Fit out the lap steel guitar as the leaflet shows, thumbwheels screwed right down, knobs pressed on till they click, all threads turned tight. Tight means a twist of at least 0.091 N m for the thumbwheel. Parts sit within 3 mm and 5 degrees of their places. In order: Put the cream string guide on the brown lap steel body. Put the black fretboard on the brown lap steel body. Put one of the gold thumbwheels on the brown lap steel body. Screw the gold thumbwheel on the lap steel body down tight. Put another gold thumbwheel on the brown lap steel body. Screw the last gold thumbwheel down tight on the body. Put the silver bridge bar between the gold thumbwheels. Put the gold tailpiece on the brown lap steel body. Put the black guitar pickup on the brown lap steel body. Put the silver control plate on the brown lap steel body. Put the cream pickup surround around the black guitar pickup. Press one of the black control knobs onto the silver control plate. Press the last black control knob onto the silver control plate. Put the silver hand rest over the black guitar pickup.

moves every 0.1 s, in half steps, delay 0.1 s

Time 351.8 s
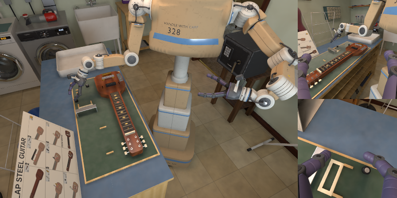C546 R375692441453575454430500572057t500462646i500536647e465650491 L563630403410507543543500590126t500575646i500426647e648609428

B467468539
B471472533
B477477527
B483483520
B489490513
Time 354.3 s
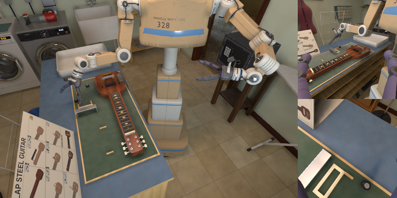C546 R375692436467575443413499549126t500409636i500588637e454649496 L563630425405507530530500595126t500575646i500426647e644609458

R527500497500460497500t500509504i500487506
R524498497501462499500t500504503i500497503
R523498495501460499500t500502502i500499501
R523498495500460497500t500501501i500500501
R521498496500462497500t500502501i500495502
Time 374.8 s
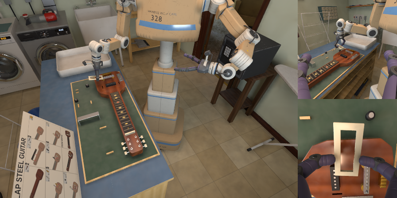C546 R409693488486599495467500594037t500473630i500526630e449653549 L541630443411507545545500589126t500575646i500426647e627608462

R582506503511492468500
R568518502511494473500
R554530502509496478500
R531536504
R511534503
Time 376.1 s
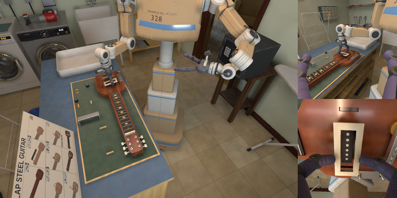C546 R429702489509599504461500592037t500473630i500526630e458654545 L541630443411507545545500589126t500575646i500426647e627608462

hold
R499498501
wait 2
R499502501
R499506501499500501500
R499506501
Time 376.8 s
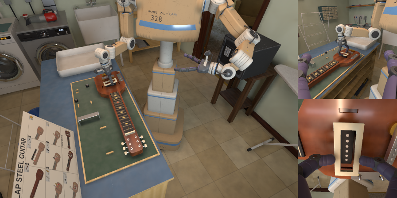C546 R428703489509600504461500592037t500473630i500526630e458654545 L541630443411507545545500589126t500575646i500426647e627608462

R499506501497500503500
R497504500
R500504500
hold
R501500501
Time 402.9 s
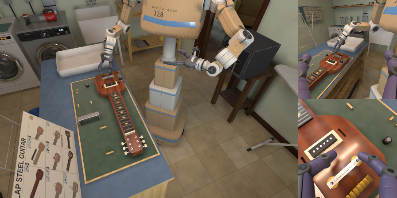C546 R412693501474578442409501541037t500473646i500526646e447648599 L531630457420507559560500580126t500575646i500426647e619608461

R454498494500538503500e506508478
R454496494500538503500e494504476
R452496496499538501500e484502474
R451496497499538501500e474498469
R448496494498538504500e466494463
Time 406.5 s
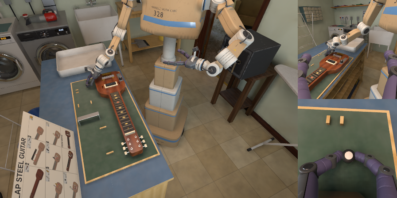C546 R379716497439575474461500592016t500486645i500518646e441648570 L531630457420507559560500580126t500575646i500426647e619609461

Rt500521490i500464481
Rt500515493i500472487
Rt500512495i500476490
R501492501t500513495
R501470501
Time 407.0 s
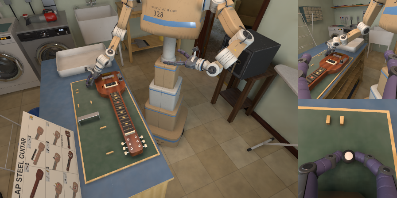C546 R379716496439575474461500592017t500484645i500518646e441648570 L531630457420507559560500580126t500575646i500426647e619609461

R501444504
R505420506500496500500t500517493i500475489
R512414508500490500500t500520491i500471486e482494539
R528424512500478500500t500523489i500466483
R543448520500468500500t500526487i500462479
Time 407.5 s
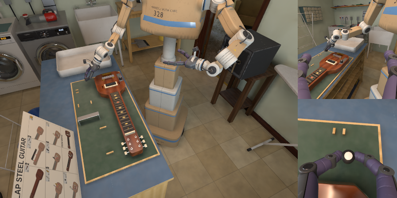C546 R383698498442575469453500589016t500485645i500518646e438647580 L531630457420507559560500580126t500575646i500426647e619609461

R552468523500464500500t500528485i500459475
R554484523500464500500t500531482i500456471
R553494522500462500500
R549498520500462500500e525500545
R546498520499464499500e514494542
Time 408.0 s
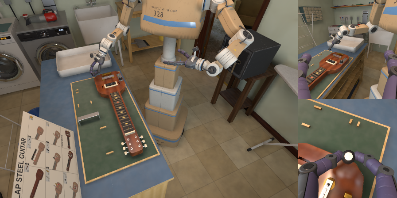C546 R397693503455575452427499568015t500486645i500518646e446648596 L531630457420507559560500580126t500575646i500426647e619608461

R545498521499464499500
R546500520500462500500
R546500520500462500500
R546498520499464499500
R545498519500464497500
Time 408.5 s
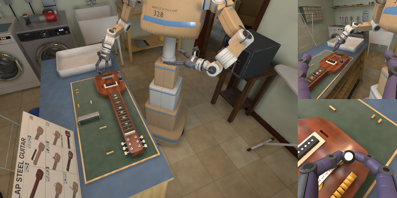C546 R409693508473575440409499540015t500486645i500518646e446645606 L531630457420507559560500580126t500575646i500426647e618608461

R547500519500462497500
R546500520500462500500
R549498520500462500500
R552498520500462497500
R552498520500462497500
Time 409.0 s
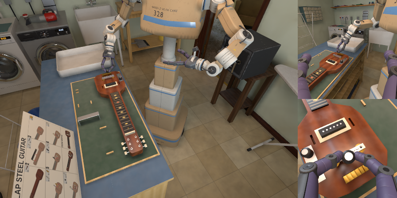C546 R422693512495575435400500507015t500486645i500518646e441639613 L531630457420507559560500580126t500575646i500426647e618608461

R554500523500462500500
R559506522500466500500
R559512522499470499500t500527485i500458474
R543520517499480499500t500522489i500465481
R522526509500490500500t500516493i500473487
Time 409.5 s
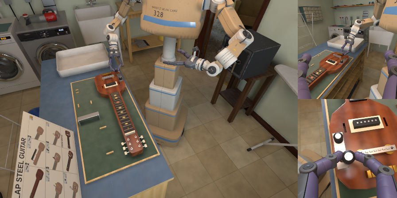C546 R436696518513575435402500479015t500485645i500518646e440636617 L531630457420507559560500580126t500575646i500426647e618608461

R510518505t500513495i500477490
hold
hold
hold
R500498500
R499498499
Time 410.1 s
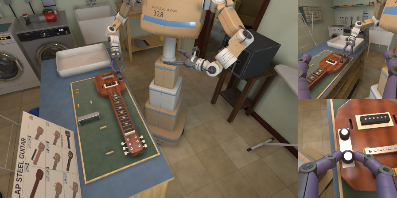C546 R437699518514575436403500478017t500484646i500518646e441637616 L531630457420507559560500580126t500575646i500426647e618608461

R500500497
R501504499
R501506501
R500508503
R500508503
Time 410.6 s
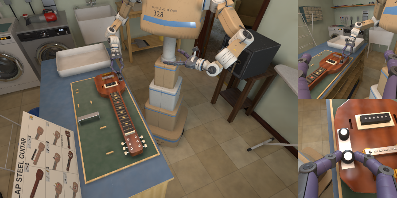C546 R437701518514575436403500478017t500484646i500518646e441638615 L531630457420507559560500580126t500575646i500426647e618608461

R501508501
R501508501
R501508501
R501506501
R501506501
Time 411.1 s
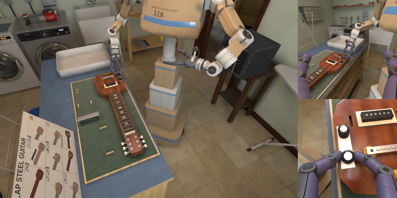C546 R437704517514575436403500478017t500484646i500517646e442639615 L531630457420507559560500580126t500575646i500426647e618608461

R501504501
R501502501
Rt500517493i500476489
R501498501t500521490i500470485
Rt500523489i500467483
hold
R500498503
hold
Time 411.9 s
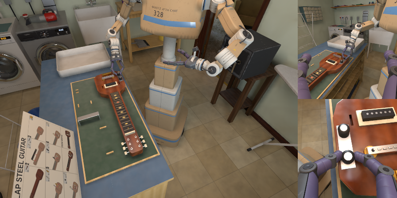C546 R437704517514575436402500478016t500485646i500517646e442639615 L531630457420507559560500580126t500575646i500426647e618608461

hold
Rt500521490i500469484
R501502501t500515494i500477490
R501506501t500514494i500478491
R500510503t500517493i500475489
R500512503501500499500t500520490i500470485
Rt500523488i500466482
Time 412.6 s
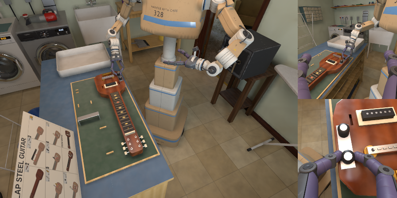C546 R437705517514575435402499478016t500485646i500517645e442639614 L531630457420507559560500580126t500575646i500426647e618608461

R501510504t500526486i500463479
R500512506t500528484i500460475
Rt500530483i500458472
R500510508i500458473
Rt500529483
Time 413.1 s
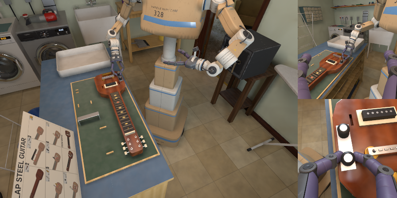C546 R438705517515575435402500478013t500486645i500516645e443639614 L532630457420507559560500580126t500575646i500426647e618608461

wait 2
R500510508
R500514508
R500518508
R500518508
R500520508
hold
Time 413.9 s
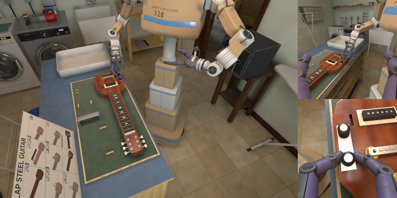C546 R438706516515575435403500478013t500486644i500516645e443640614 L532630457420507559560500580126t500575646i500426647e618608461

hold
R498520510
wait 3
R498516510
R498512510
R498508510
R498504510
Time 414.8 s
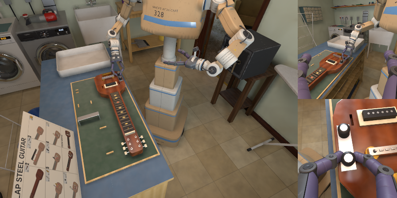C546 R438706516515575435403500477013t500486644i500516645e443640614 L531630457420507559560500580126t500575646i500426647e618608461

R500498503500500500500
hold
hold
hold
hold
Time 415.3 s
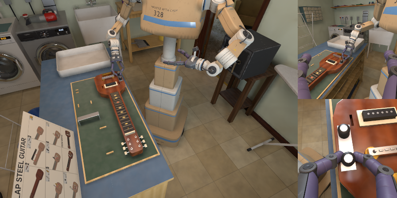C546 R438705516515575435403500477013t500486644i500516645e443640614 L531630457420507559560500580126t500575646i500426647e618608461

hold
hold
R498500504
R498498504
R498496504
hold
R498494504
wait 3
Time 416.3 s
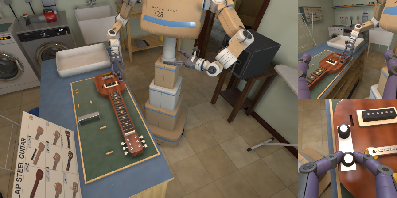C546 R438705516515575436403500477012t500487644i500516645e443639614 L531630457420507559560500580126t500575646i500426647e619608461

hold
hold
hold
R500498503
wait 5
R501498501
hold
Rt500521489i500469483
Rt500506498i500490497
Rt500499500i500501500
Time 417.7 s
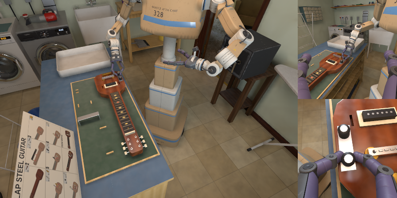C546 R438705516515575436403500477013t500486644i500516645e443640614 L531630457420507559560500580126t500575646i500426647e618608461

Rt500497500i500503500
Rt500496500i500504500
hold
Rt500497500
Rt500496500i500502500
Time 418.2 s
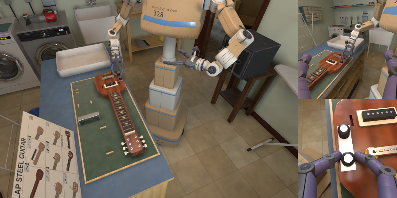C546 R438705516515575435403500478023t500481645i500520646e443640614 L531630457420507559560500580126t500575646i500426647e618608461

R500496503t500496501i500502501
R498494507
R498490510
R498490510i500501500
R500492508t500499500
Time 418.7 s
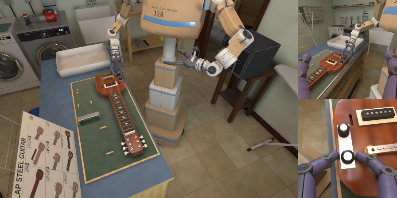C546 R437704518515575435403500478029t500477646i500522646e442639615 L531630457420507559560500580126t500575646i500426647e618608461

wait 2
Rt500501500i500499500
Rt500504500i500496500
hold
Rt500504500i500496500
Rt500504500i500496500
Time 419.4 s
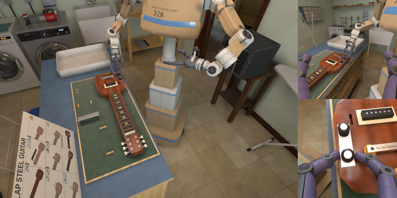C546 R437704518515575435403500478023t500480646i500520646e442638615 L531630457420507559560500580126t500575646i500426647e618608461

Rt500504500i500499500
Rt500507497i500489496
Rt500518491i500471486
Rt500528484i500457473
Rt500530483i500456470
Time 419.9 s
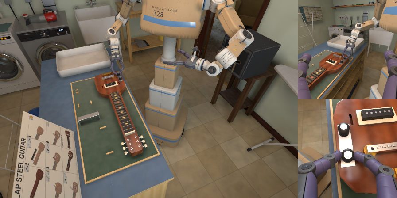C546 R437704518515575435403500478016t500484644i500517646e442638615 L531630457420507559560500580126t500575646i500426647e618608461

Ri500456471
hold
hold
R500498503
R500504503
R500508503
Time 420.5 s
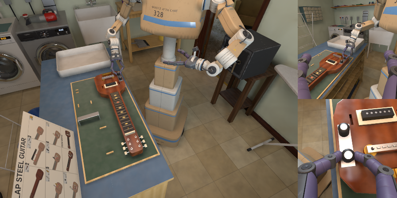C546 R437704518515575435403500477016t500484644i500517646e442638615 L531630457420507559560500580126t500575646i500426647e618608461

R500512503
R501514504
hold
hold
R498512504
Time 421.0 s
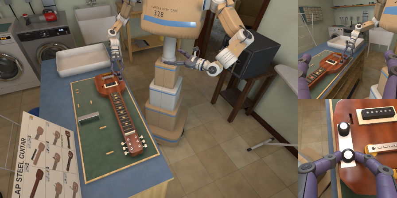C546 R437705518515574435403500478016t500485644i500517645e443639615 L531630457420507559560500580126t500575646i500426647e618608461

R500514506
hold
hold
hold
R500508506
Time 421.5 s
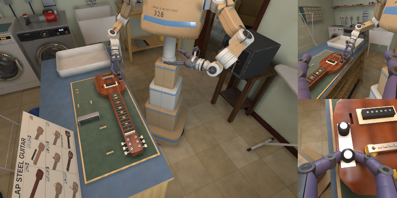C546 R437705518515574435403499478015t500485644i500517645e443639615 L532630457420507559560500580126t500575646i500426647e618608461

R501504504
R501500504
R500496506
R501494504
R500492503
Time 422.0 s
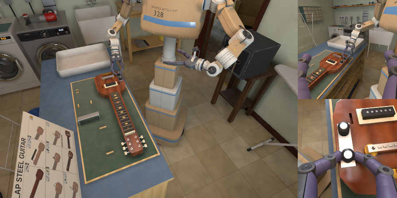C546 R437705518515575435403500478015t500484644i500516645e443639615 L531630457420507559560499580126t500575646i500426647e618608461

R500498503
hold
hold
hold
hold
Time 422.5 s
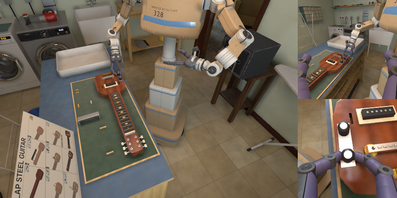C546 R437705518515575435403500478016t500484644i500517645e443639615 L531630457420507559560500580126t500575646i500426647e618608461

hold
Rt500516493i500476489
Rt500501500i500499500
Rt500498500i500502500
R501498504t500496500i500503500
Ri500503500
hold
Rt500498500i500502500
Rt500497501i500503501
R501484501t500497501
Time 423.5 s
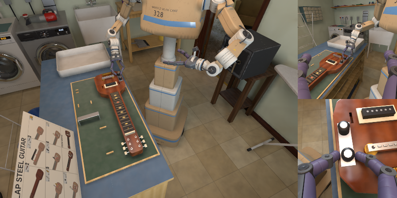C546 R437705518515575435403500478026t500479645i500522646e443639615 L531630457420507559560500580126t500575646i500426647e618608461

R501462501t500497501
R501446501
R500440500i500501500
R500450500
R501474501
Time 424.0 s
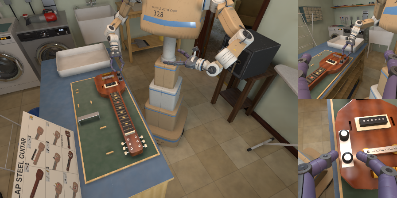C546 R437694518515575435402500478032t500475646i500524647e438635617 L531630457420507559560500580126t500575646i500426647e618608461

hold
hold
hold
B505501506
B513504516
B521506527
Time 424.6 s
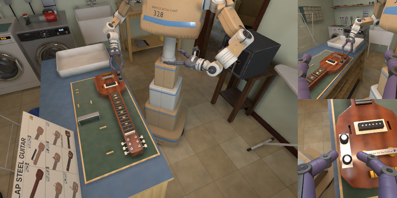C546 R437692516516575435403500476032t500475646i500524647e436635613 L532630457419507558558500581126t500575646i500426647e620608460

B529509537
B535511544
B540513550
B541513552
B542513553
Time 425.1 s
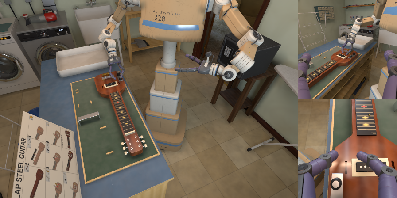C546 R444692482526575439408500462032t500475646i500524647e428635576 L547630438411507545545499589126t500575646i500426647e634608456

B540513551
B535511545
B529509536
B522507527
B513504516
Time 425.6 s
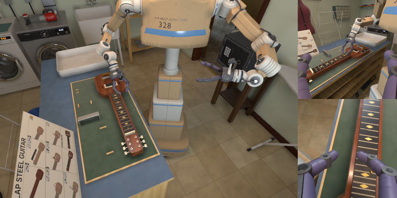C546 R457692449535575444415500447032t500475646i500524647e426634542 L566630421405507530530499595126t500575646i500426647e648609454

hold
hold
hold
hold
hold
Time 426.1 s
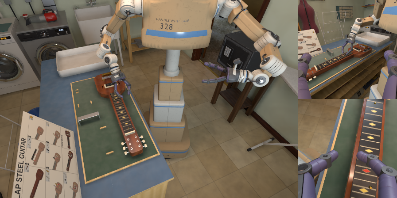C546 R459692446536575444416500445032t500475646i500524647e426634539 L568630421404507528528500596126t500575646i500426647e649608454

hold
hold
hold
Rt500497501i500503501
Rt500481503i500519503
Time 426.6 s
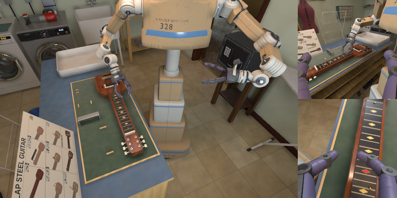C546 R459692445536575444416500446032t500475646i500524647e426634539 L568630420404507528528500596126t500575646i500426647e649608454

Rt500454499i500547499
Rt500437486i500565486
Rt500446478i500558478
Rt500468481i500536481
Ri500516489
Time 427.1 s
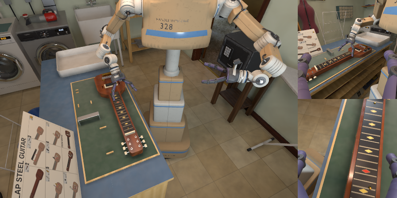C546 R459692445536575445416500446126t500409634i500593636e426634539 L568630420404507528528500596126t500575646i500426647e649608454

hold
hold
hold
R471498486500502500500t500509508i500489507
R440498471500504500500t500512510i500487508
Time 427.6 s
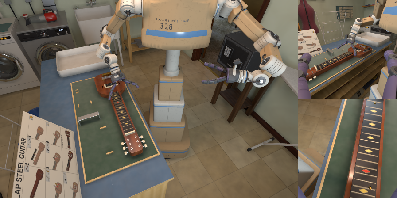C546 R458692445536575445416500446126t500399627i500602629e425634538 L568630420404507528528500596126t500575646i500426647e649608454

R419500460501506501500t500512509i500487508
R414500457501508501500t500514510i500489507
R411500454501510501500t500508505i500491506
R412500456501510501500t500506503i500487506
R412498456501510501500t500502502i500497503
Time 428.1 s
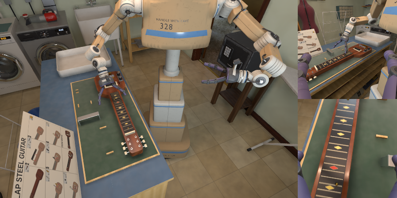C546 R436693433532576443413500451126t500418641i500583641e417631526 L568630420404507528528500596126t500575646i500426647e649608454

R411498457501510501500t500501501i500498502
R414498457501510501500t500502502i500500501
R414500457500510503500t500510504i500484506
R421502459500508503500t500522507i500465509
R430508466501506501500t500498499i500502499
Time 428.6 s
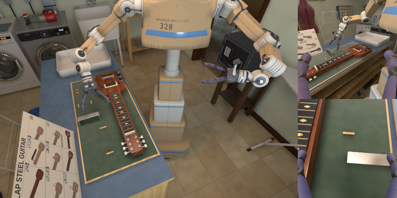C546 R412694421527576441409500459126t500425645i500572647e412626510 L568630420404507528528500596126t500575646i500426647e649608454

R451522477501504501500
R471530486
R489520497500502503500
Rt500499500
hold
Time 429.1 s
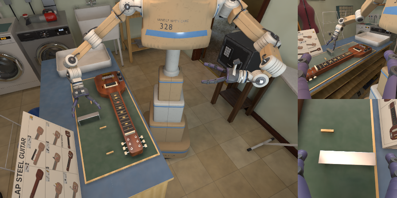C546 R403699416526576441408500461126t500420643i500578644e412625500 L568630420404507528528499596126t500575646i500426647e649608454

hold
hold
hold
R506496500
R506496500
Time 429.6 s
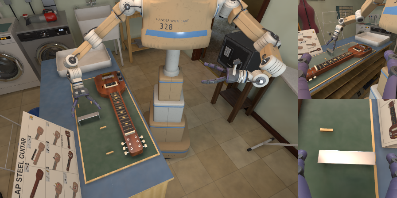C546 R403699415525577441408500461126t500420643i500578644e412625500 L568630420404507528528499596126t500575646i500426647e649608454

hold
hold
R503516500
R503532500
R503536500
R503534503
